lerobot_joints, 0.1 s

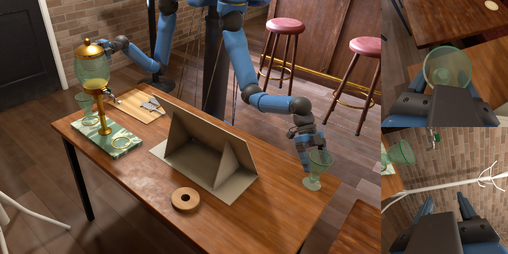R joints 5 7 132 16 -50 -100, 619 -212 999, 99 13 0, 0 0 100, 62. L joints 66 37 79 4 -72 -5, 381 856 827, 34 62 -71, 87 -49 0, 70. Torso joints 477. Base. Camera 1250 1024 1551, -60 -54 -59, -68 73 2
{"right_j1.pos": 4.6, "right_j2.pos": 7.2, "right_j3.pos": 131.7, "right_j4.pos": 15.8, "right_j5.pos": -50.1, "right_j6.pos": -100.1, "right_grip.pos": 66, "left_j1.pos": 65.8, "left_j2.pos": 37.5, "left_j3.pos": 79.3, "left_j4.pos": 3.5, "left_j5.pos": -71.9, "left_j6.pos": -4.6, "left_grip.pos": 74, "t1.pos": 476.8, "forward.pos": 0.0, "left.pos": 0.0, "turn_left.pos": 0.0}

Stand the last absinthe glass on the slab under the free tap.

{"right_j1.pos": 4.6, "right_j2.pos": 7.2, "right_j3.pos": 131.7, "right_j4.pos": 15.7, "right_j5.pos": -50.1, "right_j6.pos": -100.1, "right_grip.pos": 66, "left_j1.pos": 65.8, "left_j2.pos": 37.5, "left_j3.pos": 79.2, "left_j4.pos": 3.5, "left_j5.pos": -71.9, "left_j6.pos": -4.6, "left_grip.pos": 65, "t1.pos": 476.8, "forward.pos": 0.0, "left.pos": -0.1, "turn_left.pos": 0.0}
